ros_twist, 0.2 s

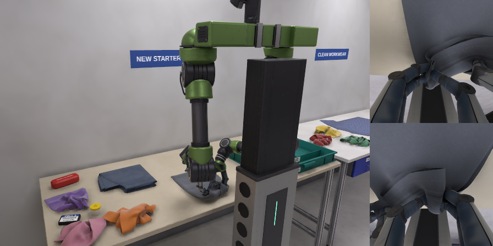R 256 -60 44, -25 8 -96, -1 -100 -8, 1, tips 0 -8 141, 12 9 144, -12 11 144. L 236 43 59, -25 -7 -97, 2 -100 7, 0, tips 0 6 140, 12 -10 144, -12 -10 144. Base. Camera -805 817 815, 82 -50 -28, -52 -86 0

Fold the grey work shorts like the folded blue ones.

right_twist: {linear: {x: 0.035, y: 0.004, z: 0.076}, angular: {x: 0.00, y: -0.33, z: 0.00}}
right_gripper: {position: 0.000}
right_thumb: {thumb_x: 0.000, thumb_y: 0.000, thumb_z: 0.000}
right_index: {index_x: 0.000, index_y: 0.000, index_z: 0.000}
right_middle: {middle_x: 0.000, middle_y: 0.000, middle_z: 0.000}
left_twist: {linear: {x: 0.051, y: 0.003, z: 0.090}, angular: {x: 0.00, y: -0.37, z: 0.00}}
left_gripper: {position: 0.000}
left_thumb: {thumb_x: 0.000, thumb_y: 0.000, thumb_z: 0.000}
left_index: {index_x: 0.000, index_y: 0.000, index_z: 0.000}
left_middle: {middle_x: 0.000, middle_y: 0.000, middle_z: 0.000}
cmd_vel: {linear: {x: 0.000, y: 0.000}, angular: {z: 0.00}}
